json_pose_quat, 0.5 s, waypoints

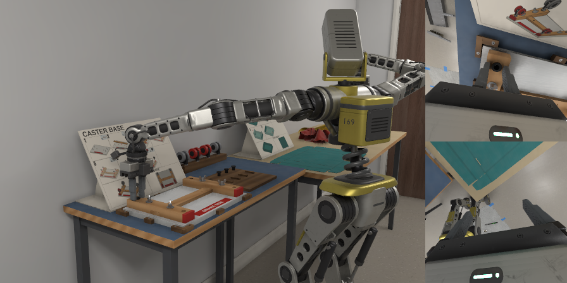R 292 -409 318, 0 0 -100, 0 -100 0, 110. L 258 738 59, -3 3 -100, 38 -92 -4, 28. Base. Camera -991 1247 506, 82 -53 -19, -54 -84 0
{"right": {"position": [0.292, -0.409, 0.318], "rotation": [0.000, -1.000, 0.000, 0.000], "gripper": 0.110}, "left": {"position": [0.258, 0.738, 0.059], "rotation": [0.016, -0.981, -0.195, 0.010], "gripper": 0.028}, "base": [0.000, 0.000, 0.000]}

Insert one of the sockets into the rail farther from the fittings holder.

{"right": {"position": [0.292, -0.408, 0.319]}, "left": {"position": [0.259, 0.737, 0.075], "rotation": [0.013, -0.981, -0.196, 0.008], "gripper": 0.036}}
